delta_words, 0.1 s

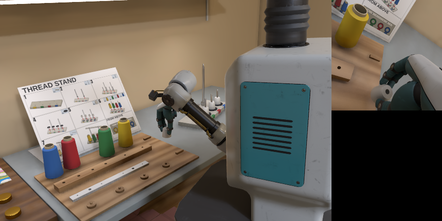R -18 443 1022, 0 100 0, -48 0 88, 23, tips 15 27 124, 23 64 125, 6 65 125, -10 43 56, -22 42 51. Base. Camera 523, -2 34 94, 100 5 0

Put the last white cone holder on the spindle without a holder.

R right 37 up 18 away 56 cw 8 close 15t501514497i499493499m500494498r500500500l500500500
